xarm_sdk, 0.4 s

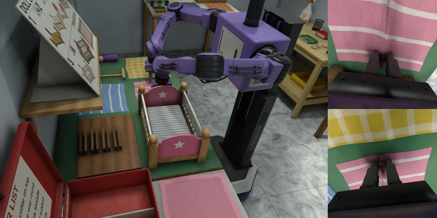R 423 -227 14, 0 0 -100, -100 6 0, 22. L 432 -34 13, 0 0 -100, -100 6 0, 22. Base. Camera 734 933 793, -24 -73 -63, -96 27 5
right.set_servo_cartesian([422.7, -227.4, 13.6, -179.8, -0.1, -93.4])
right.set_gripper_position(201)
left.set_servo_cartesian([432.2, -34.5, 13.4, -179.8, 0.1, -93.6])
left.set_gripper_position(196)
base.move(0.0, 0.0, 0.0)

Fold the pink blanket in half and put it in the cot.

right.set_servo_cartesian([423.0, -227.8, 10.4, -179.9, -0.1, -93.4])
right.set_gripper_position(115)
left.set_servo_cartesian([433.2, -33.7, 10.3, -179.9, 0.1, -93.5])
left.set_gripper_position(111)
